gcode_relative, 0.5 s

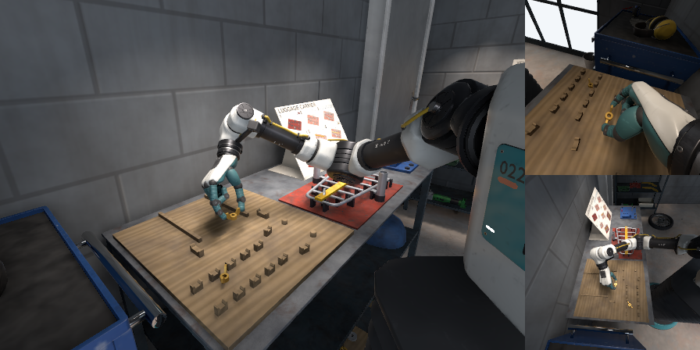R 428 -341 86, -34 31 -88, 67 74 0, 24, tips 15 20 124, 15 74 125, 7 44 65, -10 42 57, -22 42 52. Base. Camera 315 226 393, 6 -93 -36, -100 -5 -2

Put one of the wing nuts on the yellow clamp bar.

G91 G1 X-2.2 Y0.0 Z1.2 A0.0 B0.0 C0.0 S9.3
M100 (base) -89.3 8.1 -4.7
